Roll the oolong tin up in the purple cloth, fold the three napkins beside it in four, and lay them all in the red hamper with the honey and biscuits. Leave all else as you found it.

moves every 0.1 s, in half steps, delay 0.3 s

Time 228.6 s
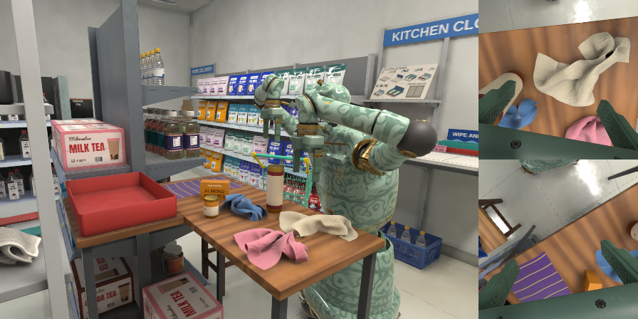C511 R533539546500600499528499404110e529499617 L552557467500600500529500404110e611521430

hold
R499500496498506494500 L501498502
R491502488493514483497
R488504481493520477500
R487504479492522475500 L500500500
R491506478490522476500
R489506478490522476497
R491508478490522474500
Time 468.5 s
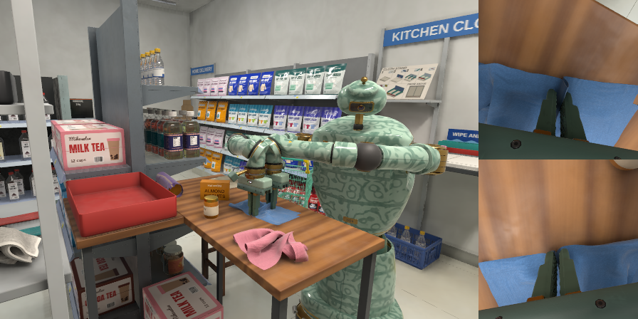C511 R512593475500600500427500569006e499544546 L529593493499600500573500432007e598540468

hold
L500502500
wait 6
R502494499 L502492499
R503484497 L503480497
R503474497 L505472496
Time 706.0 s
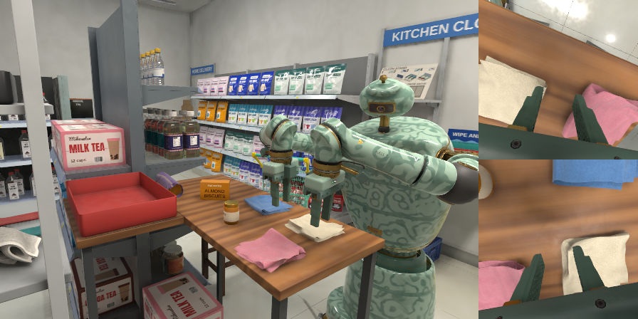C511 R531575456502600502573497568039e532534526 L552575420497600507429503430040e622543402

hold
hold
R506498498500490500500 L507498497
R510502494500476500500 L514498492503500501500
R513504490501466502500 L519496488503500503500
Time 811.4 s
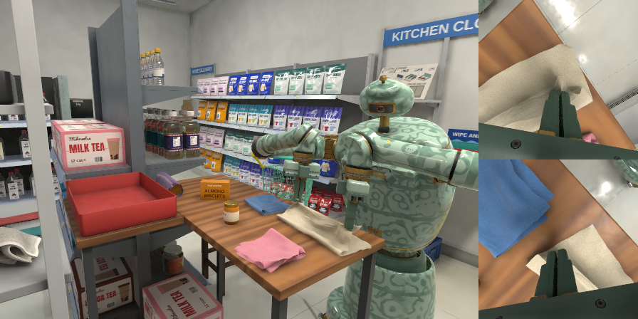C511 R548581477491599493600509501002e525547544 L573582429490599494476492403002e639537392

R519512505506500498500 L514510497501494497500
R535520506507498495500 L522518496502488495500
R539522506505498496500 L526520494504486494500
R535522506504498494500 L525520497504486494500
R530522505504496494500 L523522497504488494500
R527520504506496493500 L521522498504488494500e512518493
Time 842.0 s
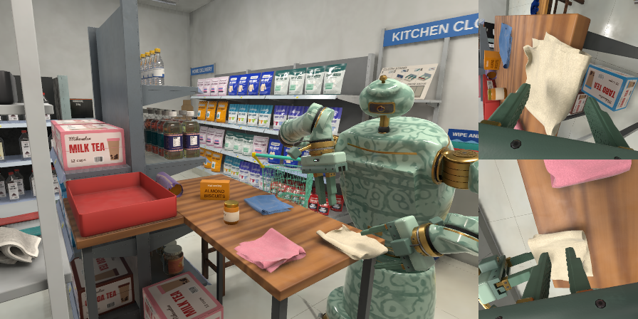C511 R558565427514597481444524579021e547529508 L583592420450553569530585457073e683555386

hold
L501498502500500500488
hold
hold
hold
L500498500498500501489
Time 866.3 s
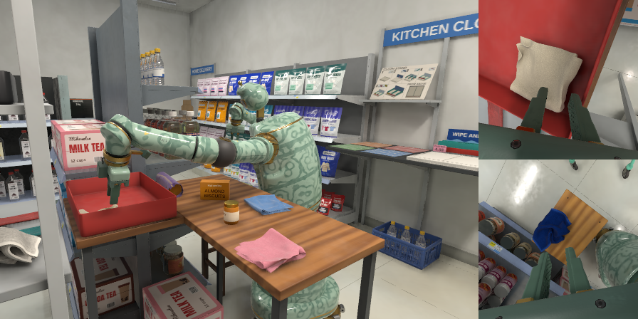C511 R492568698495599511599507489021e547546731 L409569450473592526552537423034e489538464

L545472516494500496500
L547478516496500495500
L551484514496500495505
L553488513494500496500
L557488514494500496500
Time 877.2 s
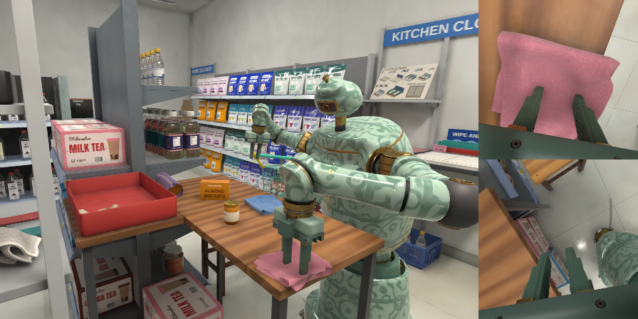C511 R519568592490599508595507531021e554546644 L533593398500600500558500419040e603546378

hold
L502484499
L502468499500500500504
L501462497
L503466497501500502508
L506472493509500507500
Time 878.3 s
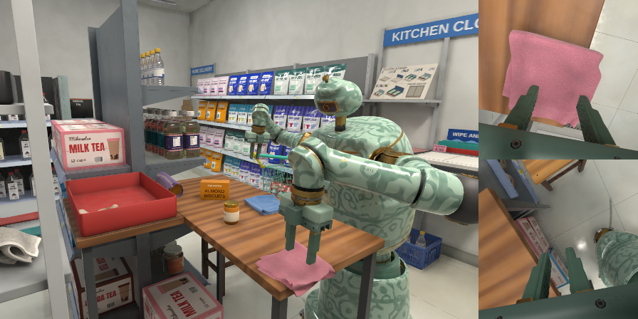C511 R519568592490599508595507531021e554546644 L535583396495600507558508419052e607543378

L525486466522500517500
L523490471522500517503
L519496477524500516500
L516500481526500516503
L514506481526500518500
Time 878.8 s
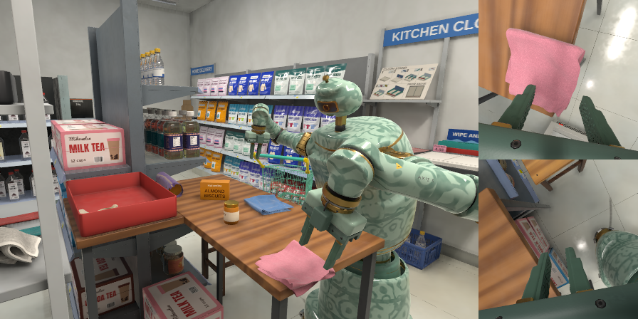C511 R519568592490599508595507531021e554546644 L541578387480594528555534424060e623545377

L513508484525500520503
L512512487524500518500
L512514487524500516500
L507510491515500511500
hold
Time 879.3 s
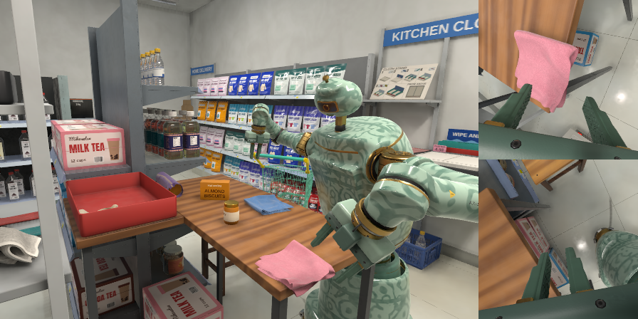C511 R519568592490599508595507531021e554546644 L545579381465580548547560435069e632547378

hold
hold
hold
L500498500
hold
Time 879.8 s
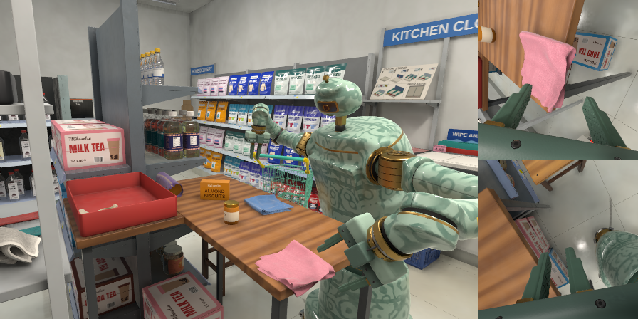C511 R519568592490599508595507531021e554546644 L547581379459571557541570442069e635547379

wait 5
L501498502
hold
L500498500e500500500
Le497500499
L495502504501502502504
L498508501507502508500e502504499
Re500502500 L506514493514500509500e497578503
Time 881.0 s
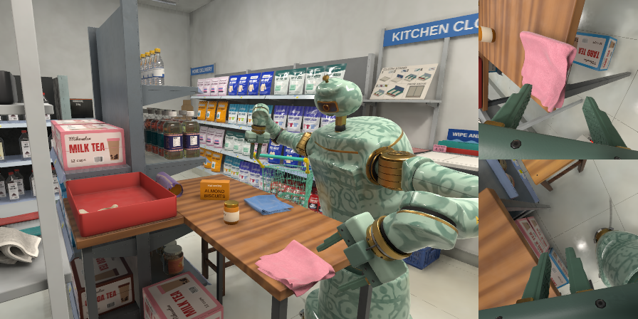C511 R519568592490599508595507531021e554546644 L546581380459571557542570442069e635547379

L511518489518500512503e497604508
L511522489524502516500e487638511
L511534489532504520500e477670518
L505528491532506520500e470666516
L502522499e467644513
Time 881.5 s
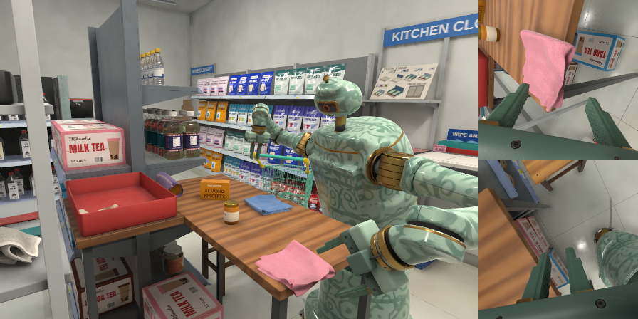C511 R519568592490599508595507531021e554547644 L547583379456567559539574445076e636548379

Le454626508
L493500498515514500500e445602502
Le447590502
L500490494e447590502
Le447590502
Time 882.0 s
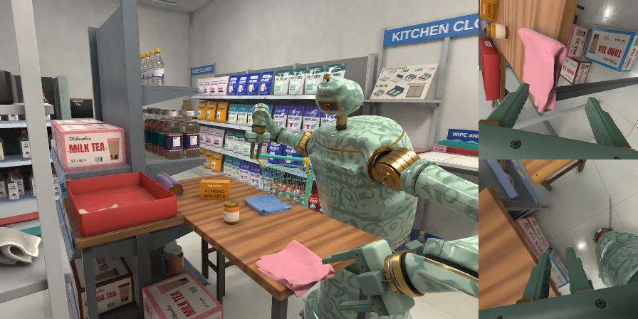C511 R519568592490599508595507531021e555546644 L548588378446557562533582453076e640557381

Le495494498
Le495494498
L499500503498500501500
L494506511495496498500
L486512519491492495500e507496502
L484512519490492496500e506488500
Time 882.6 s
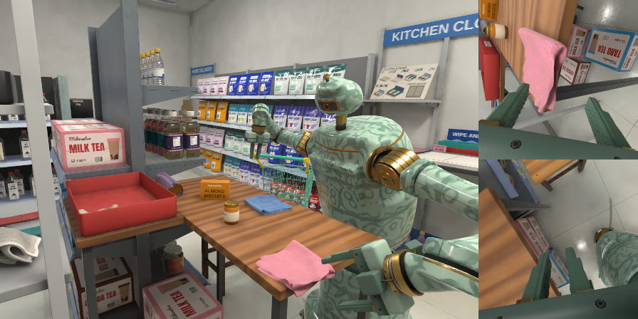C511 R519568592490599508595507531021e555546644 L548588378446557562533582453076e640557381

L484510519491494495500e502488499
L483508522495496498500e497488497
L481504523e494484496
L484504524e494484496
L483502522500500500500
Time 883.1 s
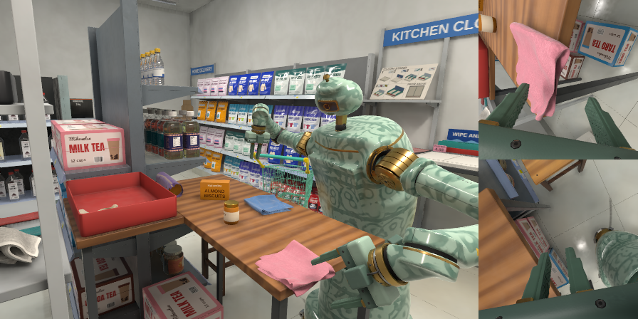C511 R519568592490599508595507531021e555546644 L544591383445564555539577449076e641555381

L483502522
L486502519
L492500512
hold
hold
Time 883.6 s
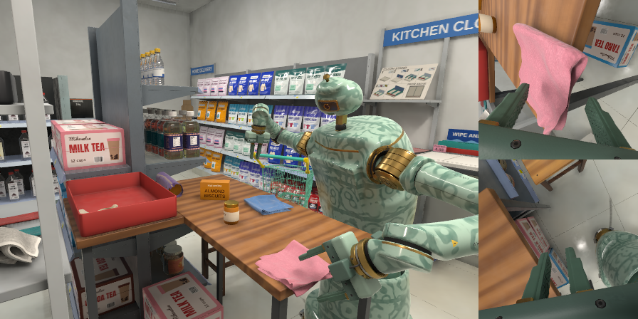C511 R519568592490599508595507531021e555546644 L539593389446564555539577449076e638551380

L504498499504502500488
L506496498509506501476
L504496500511508500500
L503496501511506500500
L503496501506504500500
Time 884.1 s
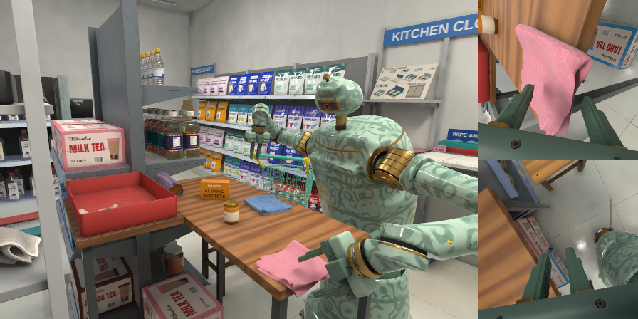C511 R519568592490599508595507531021e555546644 L539592390446562557538578450053e638551380

hold
hold
L500498500501500502491
hold
L502500499500500500500
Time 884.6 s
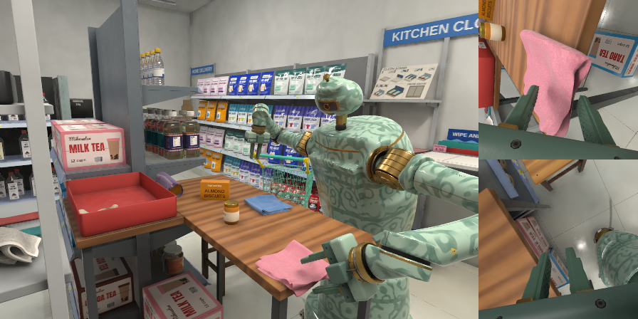C511 R519568592490599508595507531021e555546644 L539592390449559562536581453052e636549379

hold
hold
L500498500500500500491
hold
hold
L502498499500500500493
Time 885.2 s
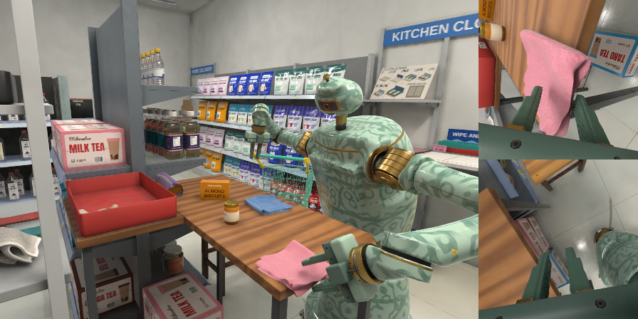C511 R519568592490599508595507531021e555546644 L539592390449559563536581453043e636549379

hold
hold
L501498502500500500494
hold
hold
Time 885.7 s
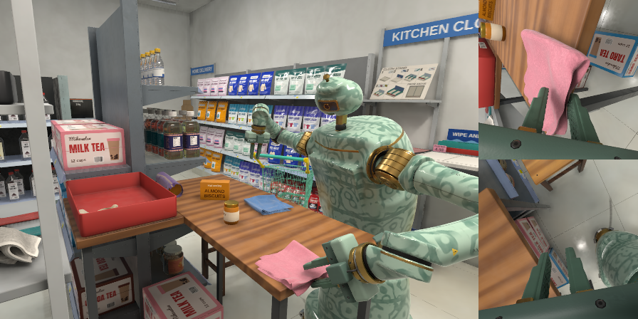C511 R519568592490599508595507531021e555546644 L539592390449559563536581453027e636549379

L500498500500500500496
L500496500
hold
hold
hold
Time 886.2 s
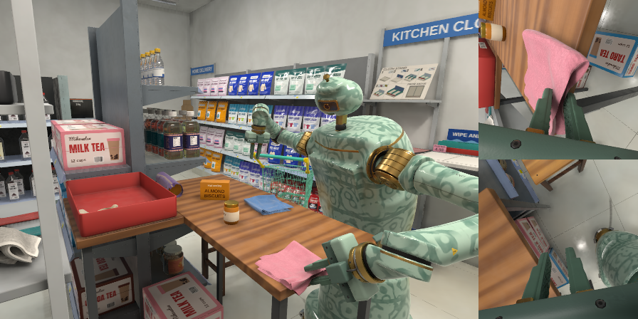C511 R519568592490599508595507531021e555546644 L539591390449559563536581453017e636549379

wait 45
L503498501500500500495
hold
L500498500
hold
hold
L501500502500500500496
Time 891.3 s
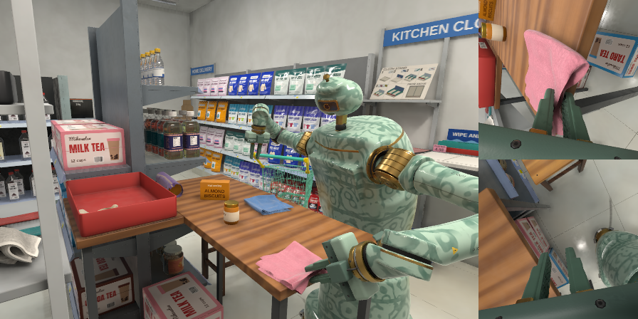C511 R519568592490599508595507531021e555546644 L539591390449559563536581453012e636549379

hold
hold
L502498499500500500497
L502498499500500500497
hold
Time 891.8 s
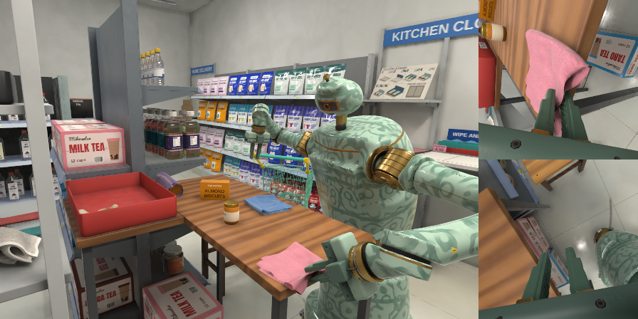C511 R519568592490599508595507531021e555546644 L539591390449559563536581453010e636549379

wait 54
L500500500498498501509
L500500500498498501526
L500502500496498501500
L500502500496498501509
L502502499
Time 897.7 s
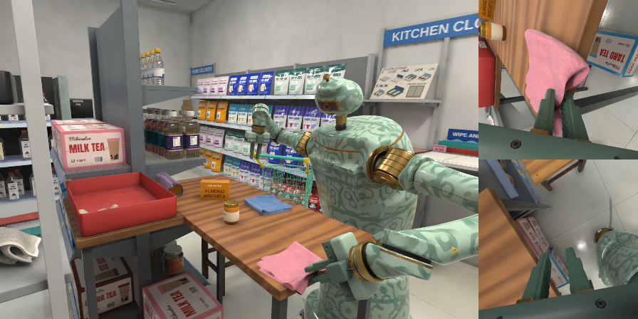C511 R519568592490599508595507531021e555546644 L539591390448559562536581453026e636549379

L502504499500500500510
L499508498
L497508499500500500510
L497506499
L499504498
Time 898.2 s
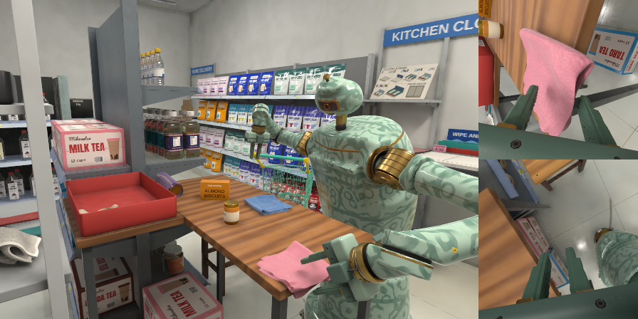C511 R519568592490599508595507531021e555546644 L539592389447560561536580452053e637550379

L498504501
L495504504500500500503
L491502506
L490500508
L487500511
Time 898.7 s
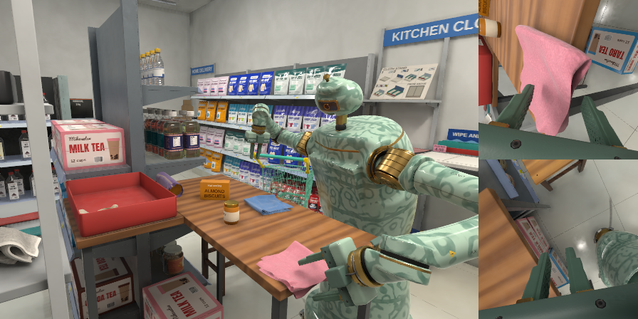C511 R519568592490599508595507531021e555546644 L538594390447560561536580452066e635549379

L487500511
L492498507
hold
L501498502
hold
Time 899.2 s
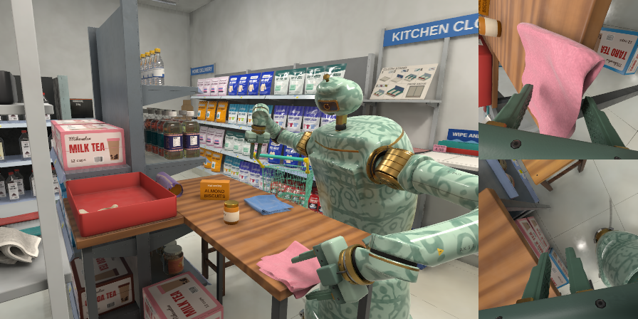C511 R519568592490599508595507531021e555546644 L535595392447560561536580452066e633547378

L500498500
L502490499
L502484499500500500495
L502482499
L502482499500500500495
L502482499
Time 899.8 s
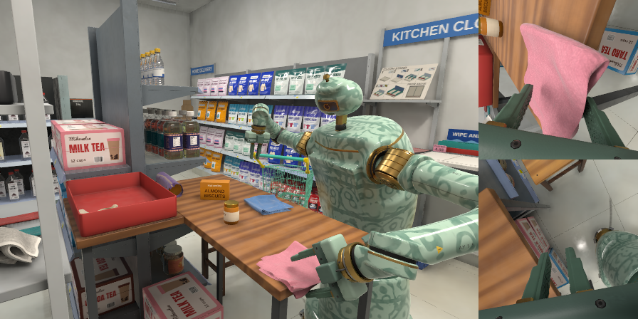C511 R519568592490599508595507531021e555546644 L535593392447560561536580452066e633547378

L502482499500500500495
L501484497
L501486497
hold
hold
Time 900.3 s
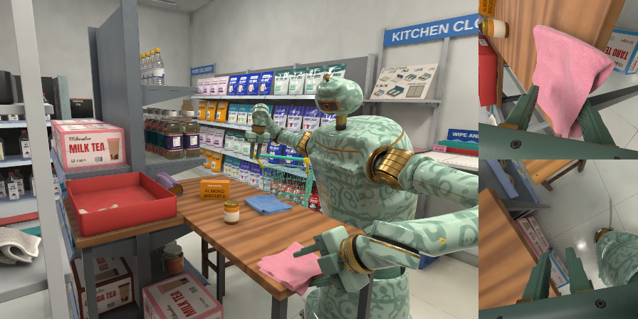C511 R519568592490599508595507531021e555546644 L535588391447560560536580452052e634547379

hold
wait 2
L504502499500500500491
L505504496500500500482
L505506496
L505506496500500500493
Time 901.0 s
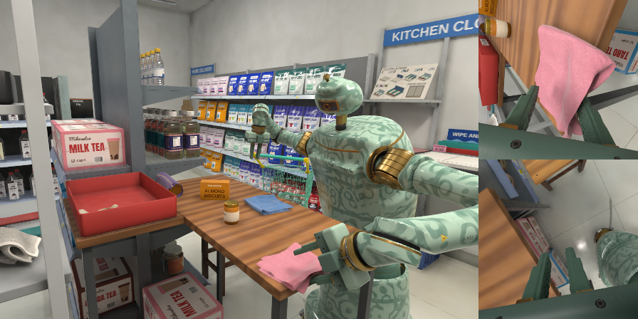C511 R519568592490599508595507531021e555546644 L536588391447560560536580452043e634547379

L505506496
L503504497498500501493
L503504497
L503502497500500500496
L503502497
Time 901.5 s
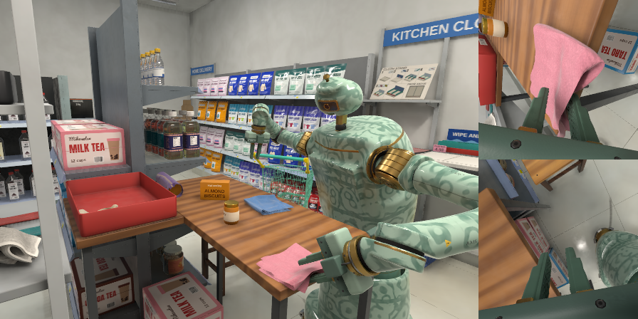C511 R519568592490599508595507531021e555546644 L537590390447560560536580452020e635548379

L502502499500500500495
L502502499
L502502499500500500497
hold
L502500499
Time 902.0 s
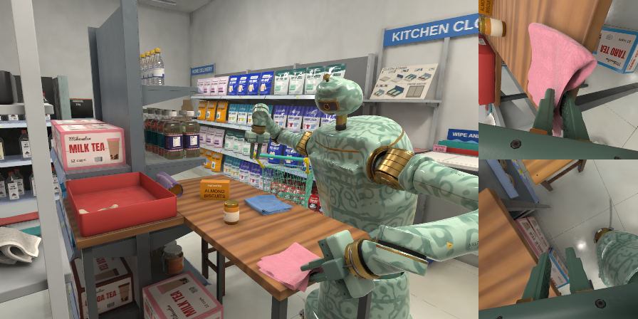C511 R519568592490599508595507531021e555546644 L537591389447560560536580452012e635548379

L502500499500500500495
L503500497
L503500497500500500504
L502500499
hold
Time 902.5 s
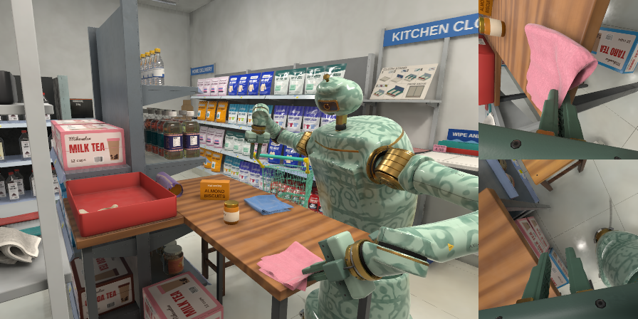C511 R519568592490599508595507531021e555546644 L537591389447560560536580452003e635548379

L501498502500500500495
hold
L502500499
L502502499
hold
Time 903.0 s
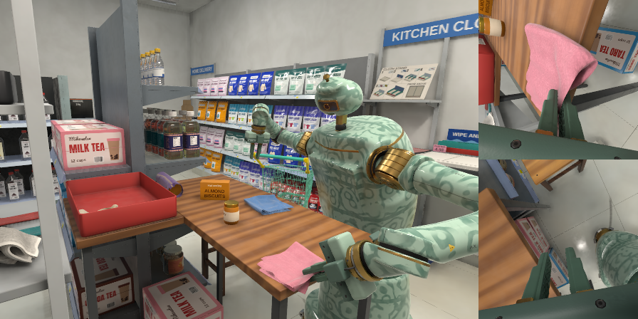C511 R519568592490599508595507531021e555546644 L537591389447560560536580452003e635548379

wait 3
L502492499496500495500
L502484499491500493500
L502478499491500493500
L502476499491500493500
L500478500490500491500
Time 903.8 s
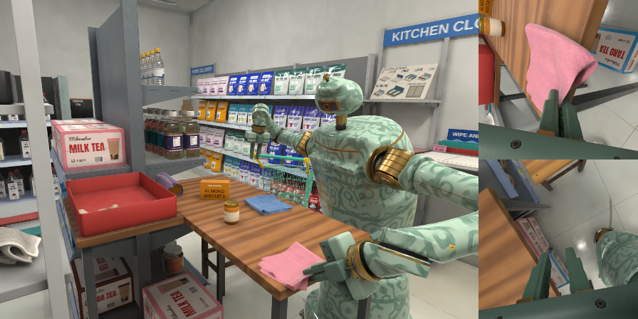C511 R519568592490599508595507531021e555546644 L538590389448562559538579451002e635548379

L500478500489500489500
L499476503489502489500
L498476505489502489500
L494476507489500489500
L494476507489500489500
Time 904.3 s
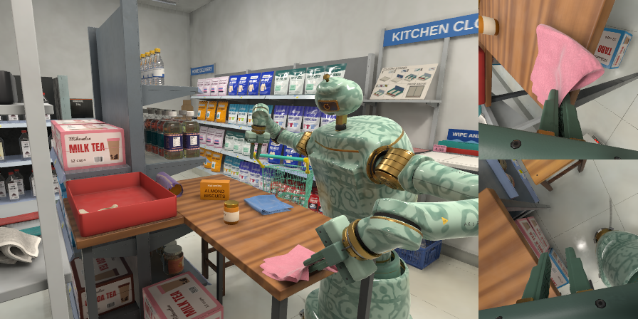C511 R519568592490599508595507531021e555546644 L538584388454571553544570444002e633546379

L498484505
L501494502497500497500
hold
hold
L497484508494500496500
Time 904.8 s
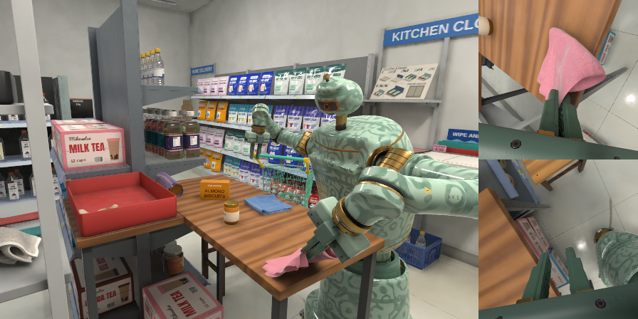C511 R519568592490599508595507531021e555546644 L537579390460579547549562438002e630542378

L493470514488498492500
L491466514485496489500
Re500498500 L493466514485496489500e476484499
L494464511485496489500e475488497
L496464512485496489500
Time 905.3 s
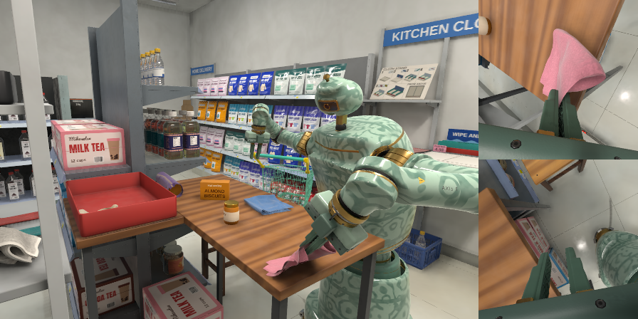C511 R519568592490599508595507531021e555546644 L536576391462582543551557436002e628540378

L496462512486496493500
L497462514489494494500
L499462513489492494500e481484501
L499460513489492494500e479486502
L503460512489492494500e484486502
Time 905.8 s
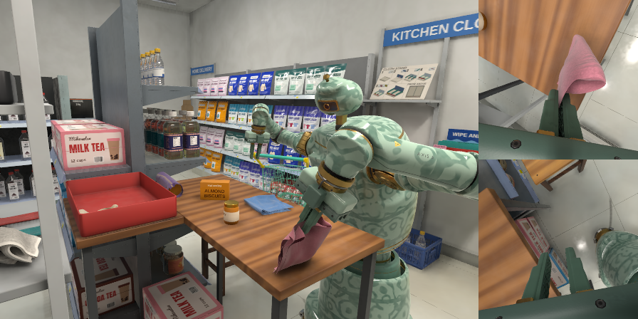C511 R519568592490599508595507531021e555546644 L534567395469590530559543431002e622535378

L506460510490492496500e486484503
L510460509492490497500
L511458506493488498500
L513456506494488500500e494490502
L516456507494488500500e496494501
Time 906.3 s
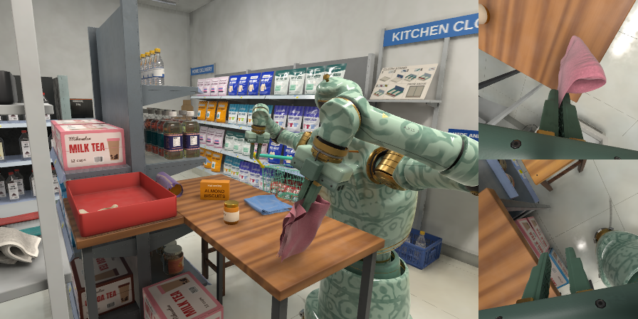C511 R519568592490599508595507531021e555546644 L534556398472594518566533432002e617531379

L517458506494486500500e496494501
L517460506494488500500e499490503
L512474504496492500500e503488503
hold
L500500500500500500500
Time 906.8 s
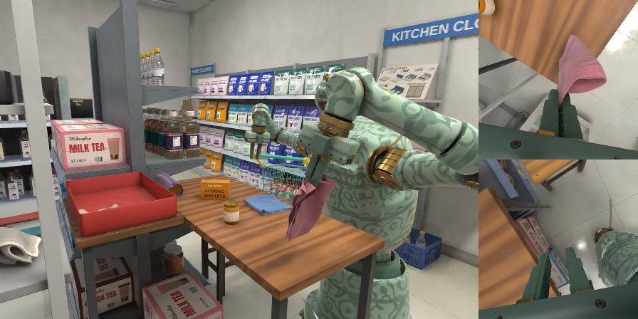C511 R519568592490599508595507531021e555546644 L538544400470595508574529439002e616527380

L500500500
hold
hold
hold
hold
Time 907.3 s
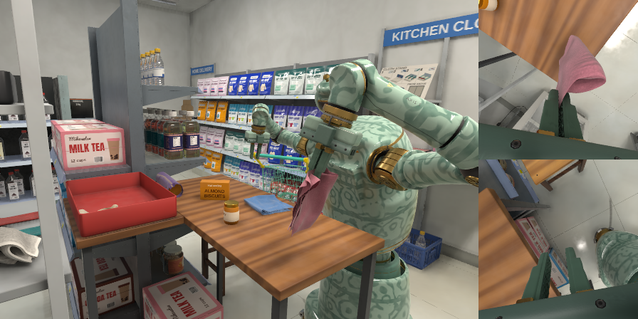C511 R519568592490599508595507531021e555546644 L539542400470595506576528441002e617526380

hold
hold
hold
hold
hold
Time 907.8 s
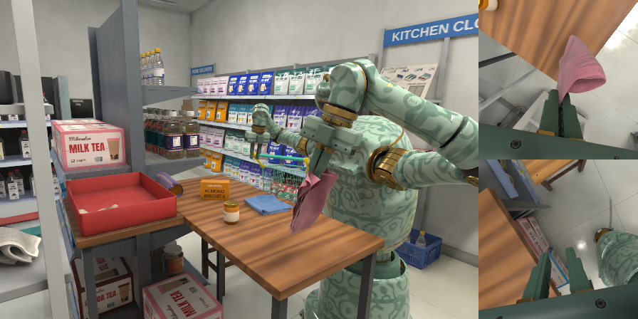C511 R519568592490599508595507531021e555546644 L539542400470595506575528441002e617526380

L502496499
L503486490500496504500
L505476481497492510500e507510497
L505470474499492513500e509514496
L506472476498492512500
L503482486498494507500
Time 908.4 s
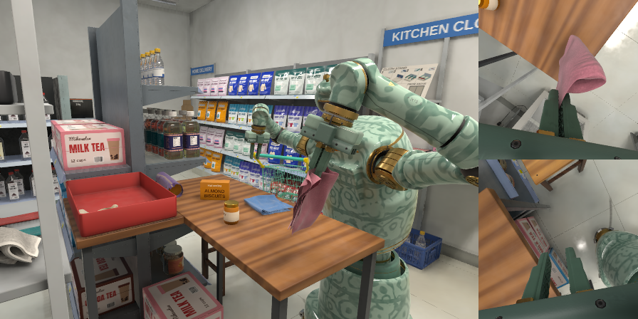C511 R519568592490599508595507531021e555546644 L539541399469595506576529441002e617526380

hold
hold
hold
L502500499
B502498498
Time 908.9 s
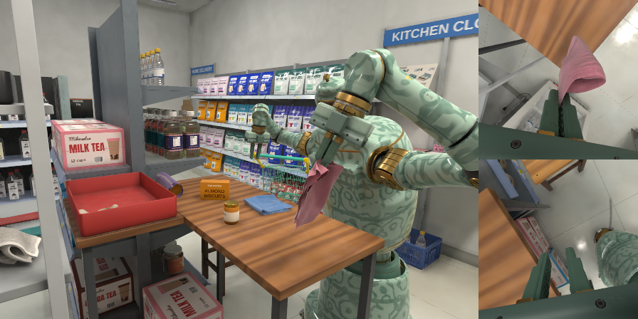C511 R519568592490599508595507531021e555546644 L540535395461592503576534445002e619528379

B505495495
B507492493
B509489491
B511486488
B513484486
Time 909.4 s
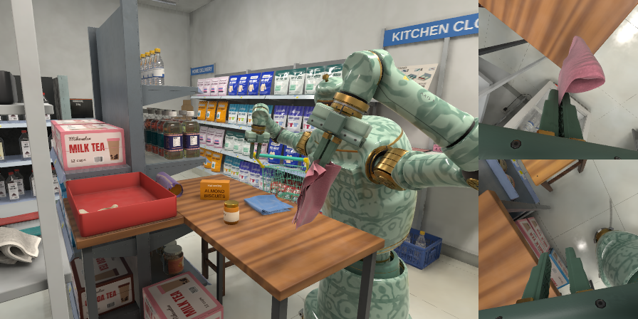C511 R518568593490599508595507531021e554546646 L538536396461592503576534445002e617528380

B516482484
B518480482
B519477480
B521475478
B522473476
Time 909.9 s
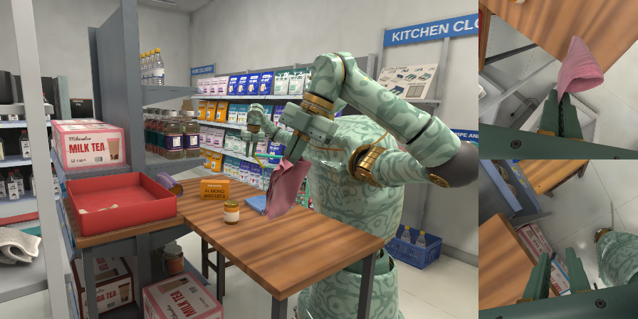C511 R513568604490599509596507526021e552546655 L524536406461592505573534441002e602528387

B523472475
B524471475
B525471474
B525470473
B525469473
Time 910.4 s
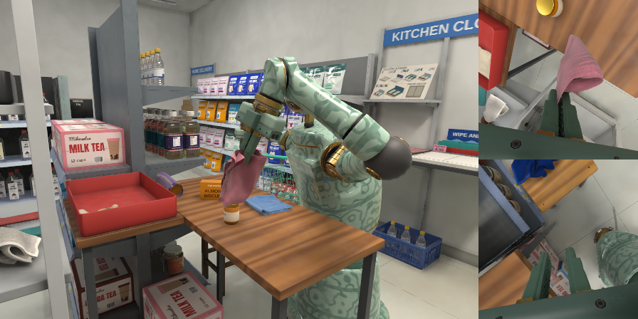C511 R504568626491599509598507517021e547546675 L497536428462592509568534435002e570528403

B526468473
B526469473
B525470473
B524471474
B524471475
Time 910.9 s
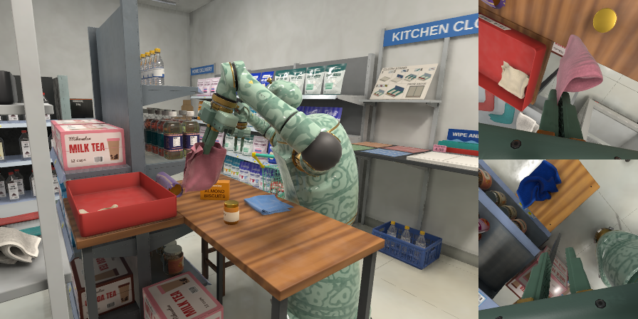C511 R498568648492599510599507508021e546546691 L473536451463592512561534429002e546528418

B523473477
B522475478
B520476479
B518478481
B516481483
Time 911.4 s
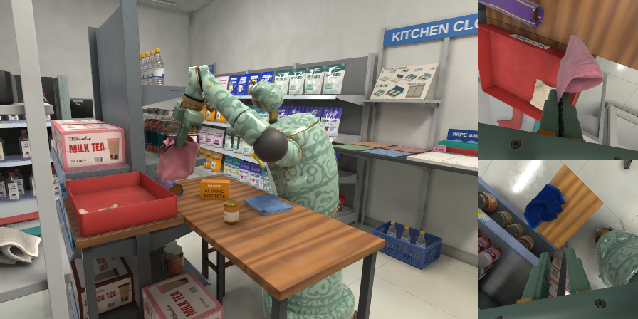C511 R493568674493599511600507498021e545546713 L447536481464592516554534423002e515528442

B515483485
B513485487
B510488489
B507491492
B506494494
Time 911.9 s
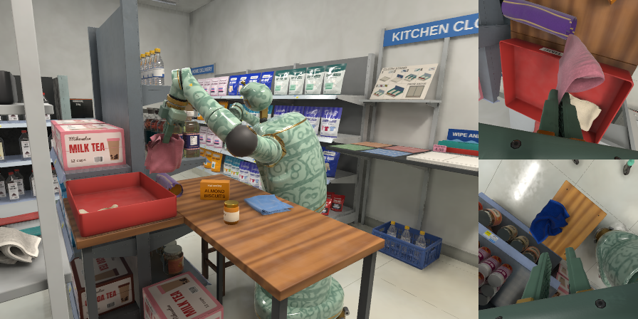C511 R492568689494599511599507492021e545546724 L434536499465592518549534420002e501528455

B503496497
hold
hold
hold
hold
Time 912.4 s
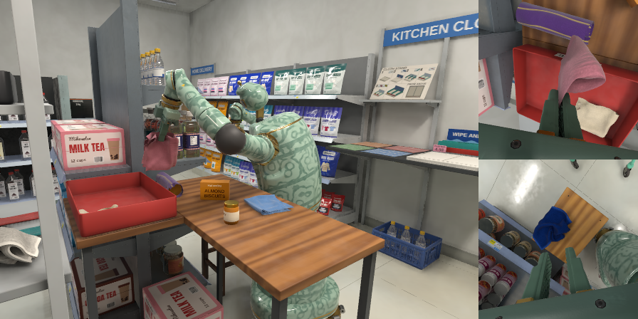C511 R491568696494599511599507489021e546546729 L428536508466592519547534419002e494528462

hold
hold
hold
hold
hold
